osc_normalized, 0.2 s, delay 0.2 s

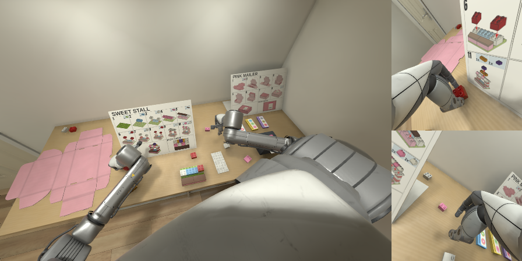R 460 -419 102, 0 0 -100, 90 -43 0, 22, tips 14 24 134, 17 78 136, 7 47 80, -11 44 71. L 573 125 25, 0 0 -100, -68 -73 0, 14, tips 15 -28 134, 16 -69 135, 7 -47 71, -11 -44 63. Base. Head -33 52. Camera 117 -42 735, 51 -33 -79, -54 -84 0

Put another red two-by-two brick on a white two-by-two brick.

[0.000, 0.000, 0.000, 0.000, 0.000, 0.000, 0.58, 0.000, 0.000, 0.000, 0.000, 0.000, 0.000, 0.000, 0.000, 0.000, 0.000, 0.000, 0.000, -0.096, -0.117, 0.127, -0.001, -0.002, -0.147, 0.99, 0.000, 0.000, 0.000, 0.000, 0.000, 0.000, 0.000, -0.006, -0.002, 0.000, -0.006, -0.005, 0.000, 0.000, 0.000, 0.000, 0.000]
